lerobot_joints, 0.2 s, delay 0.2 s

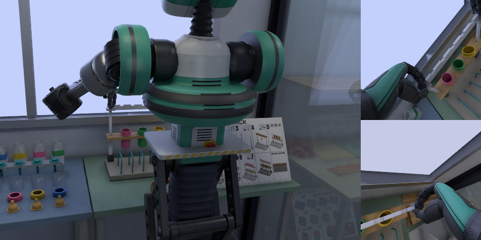R joints 52 17 -51 82 10 -103 80, 569 -127 291, 0 0 -100, 72 -69 0, 21, tips 14 29 124, 24 65 125, 6 65 125, -10 41 60, -22 41 54. L joints 44 36 -40 91 45 -70 14, 569 172 290, -1 0 -100, -94 34 1, 21, tips 18 -29 124, 23 -64 125, 6 -64 124, -9 -40 59, -21 -40 54. Torso joints 440. Base. Camera -945 391 724, 89 -33 -31, -32 -94 6
{"right_j1.pos": 51.7, "right_j2.pos": 16.8, "right_j3.pos": -51.0, "right_j4.pos": 82.4, "right_j5.pos": 10.4, "right_j6.pos": -102.7, "right_j7.pos": 80.4, "right_grip.pos": 22, "right_thumb_x.pos": 14.3, "right_thumb_y.pos": 28.9, "right_thumb_z.pos": 124.0, "right_index_x.pos": 23.5, "right_index_y.pos": 64.6, "right_index_z.pos": 125.1, "right_middle_x.pos": 5.9, "right_middle_y.pos": 65.1, "right_middle_z.pos": 124.9, "right_ring_x.pos": -10.2, "right_ring_y.pos": 41.3, "right_ring_z.pos": 60.3, "right_little_x.pos": -21.8, "right_little_y.pos": 40.8, "right_little_z.pos": 54.5, "left_j1.pos": 43.7, "left_j2.pos": 36.4, "left_j3.pos": -39.9, "left_j4.pos": 91.5, "left_j5.pos": 44.7, "left_j6.pos": -69.9, "left_j7.pos": 13.8, "left_grip.pos": 22, "left_thumb_x.pos": 17.9, "left_thumb_y.pos": -28.6, "left_thumb_z.pos": 123.6, "left_index_x.pos": 23.4, "left_index_y.pos": -64.5, "left_index_z.pos": 125.4, "left_middle_x.pos": 6.5, "left_middle_y.pos": -64.1, "left_middle_z.pos": 124.2, "left_ring_x.pos": -9.4, "left_ring_y.pos": -40.0, "left_ring_z.pos": 58.9, "left_little_x.pos": -21.1, "left_little_y.pos": -39.8, "left_little_z.pos": 53.6, "t1.pos": 440.1, "forward.pos": 0.0, "left.pos": 0.0, "turn_left.pos": 0.0}

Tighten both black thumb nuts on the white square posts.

{"right_j1.pos": 52.5, "right_j2.pos": 14.3, "right_j3.pos": -50.9, "right_j4.pos": 79.4, "right_j5.pos": 8.4, "right_j6.pos": -105.6, "right_j7.pos": 84.2, "right_grip.pos": 19, "right_thumb_x.pos": 14.4, "right_thumb_y.pos": 29.2, "right_thumb_z.pos": 123.9, "right_index_x.pos": 23.7, "right_index_y.pos": 64.4, "right_index_z.pos": 125.1, "right_middle_x.pos": 6.0, "right_middle_y.pos": 65.1, "right_middle_z.pos": 124.7, "right_ring_x.pos": -10.1, "right_ring_y.pos": 41.8, "right_ring_z.pos": 59.6, "right_little_x.pos": -21.8, "right_little_y.pos": 40.6, "right_little_z.pos": 54.5, "left_j1.pos": 43.8, "left_j2.pos": 36.9, "left_j3.pos": -39.4, "left_j4.pos": 90.1, "left_j5.pos": 49.4, "left_j6.pos": -68.3, "left_j7.pos": 6.8, "left_grip.pos": 9, "left_thumb_x.pos": 17.9, "left_thumb_y.pos": -28.8, "left_thumb_z.pos": 124.0, "left_index_x.pos": 23.6, "left_index_y.pos": -64.4, "left_index_z.pos": 125.6, "left_middle_x.pos": 6.6, "left_middle_y.pos": -64.2, "left_middle_z.pos": 124.4, "left_ring_x.pos": -9.6, "left_ring_y.pos": -40.2, "left_ring_z.pos": 59.1, "left_little_x.pos": -21.2, "left_little_y.pos": -40.0, "left_little_z.pos": 53.8, "t1.pos": 440.1, "forward.pos": 0.0, "left.pos": 0.1, "turn_left.pos": 0.0}
